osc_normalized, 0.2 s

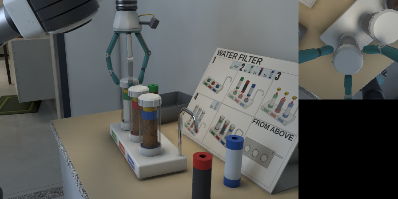R 491 -190 186, 0 0 -100, -95 -30 0, 63, tips 0 -38 200, 33 19 199, -33 19 199. Base. Camera 235 -1075 409, 32 90 -29, 94 -34 -1

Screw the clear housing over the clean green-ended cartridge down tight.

[-0.002, 0.002, -0.001, 0.001, 0.001, -0.024, 0.36, 0.000, 0.037, 0.000, -0.026, -0.009, 0.000, 0.027, -0.013, 0.000, 0.000, 0.000, 0.000]
